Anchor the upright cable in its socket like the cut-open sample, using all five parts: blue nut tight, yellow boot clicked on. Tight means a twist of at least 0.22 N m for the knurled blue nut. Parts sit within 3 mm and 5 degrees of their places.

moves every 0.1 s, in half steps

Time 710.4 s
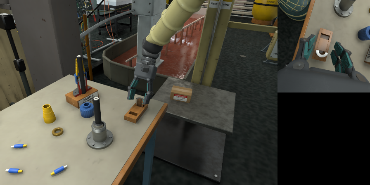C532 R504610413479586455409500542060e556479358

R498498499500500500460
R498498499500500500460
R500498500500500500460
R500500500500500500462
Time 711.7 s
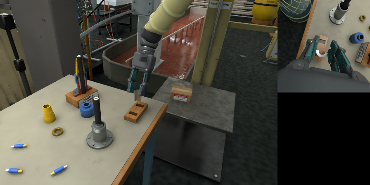C532 R501597409479587455409500542037e556469354

R444464436
R434458425
R428456418
R428458418500502500500
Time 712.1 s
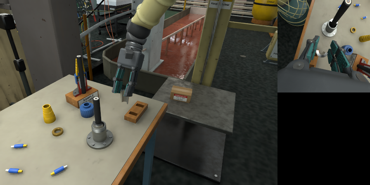C532 R487589393479587455410500543037e550458346

R430462419
R438470425
R450482432
R464490445
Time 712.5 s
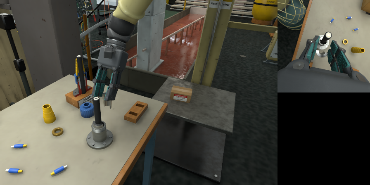C532 R475583378478587455410500543037e544449337

R478496461
R491498478
R494498489
R494498493
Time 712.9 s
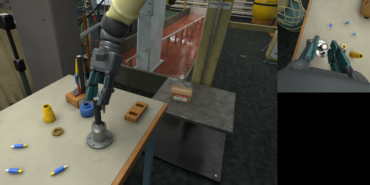C532 R471582371478587455410500543037e542447335

R496498494
hold
hold
hold
hold
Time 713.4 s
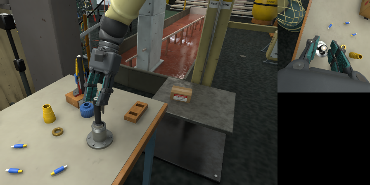C532 R470582370478587455410500543037e542447334

R498512495
R497528492
R497546492
R494556493
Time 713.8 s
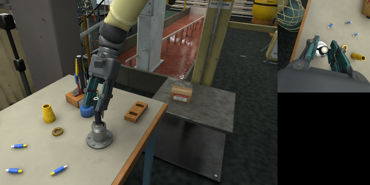C532 R470588369478587455410500543037e540450336

R496554494
R498546495
R497534496
R499528497
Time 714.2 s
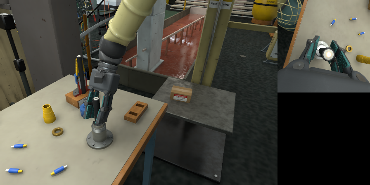C532 R469599368478586455410500543037e537457339

R498518499
R498510499
hold
R499502497
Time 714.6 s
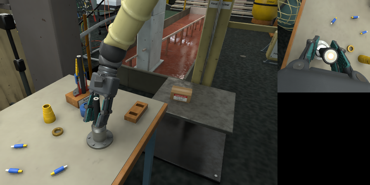C532 R469601368478587455410500543037e537459340

hold
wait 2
R500504500500500500523
hold
R499502497
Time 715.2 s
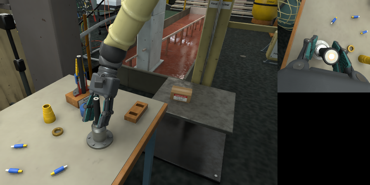C532 R469602368478587455410500543058e537459340

hold
hold
R502498501
hold
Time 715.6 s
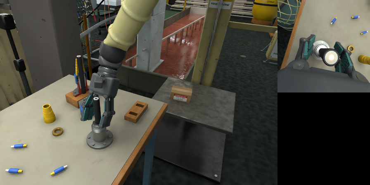C532 R469602367478587455410500543060e537459340

hold
hold
R500484500
R498466499
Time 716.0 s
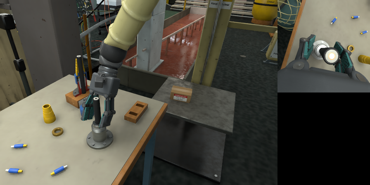C532 R469601368478587455410500543060e537458340

R501440503
R504418506
R505406509
R505406509
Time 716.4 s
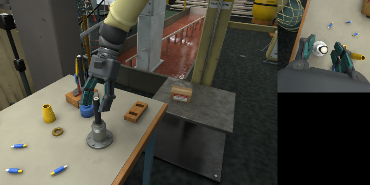C532 R470584369478587455410499544060e541448335

R493420510500502500500
R478440509500508500500
R452472508501518498500
R430500509501526498500
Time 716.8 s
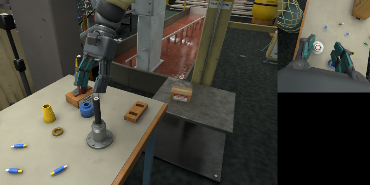C532 R467571371476587457412499548060e541442330

R421536509501532498500
R416560509504538497500
R414574508504542497500
R412578509504542500500
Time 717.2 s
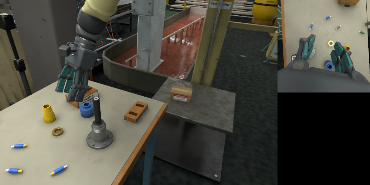C532 R447582374467588467430501571060e527450328

R414580508504542500500
R417576507504540497500
R435566507504532497500
R456556504503522499500
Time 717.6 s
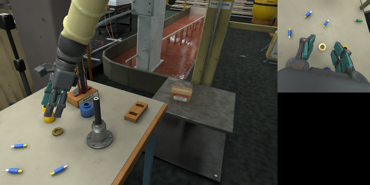C532 R429598375462590478452501588060e513463326

R479540501504512502500
R493526501
R500516500
R501510498
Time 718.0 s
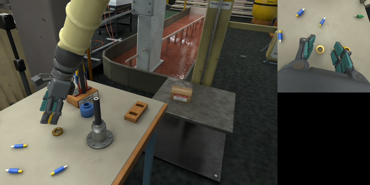C532 R427605376460590481457500590060e510468326

hold
hold
R500500500
R502500501
hold
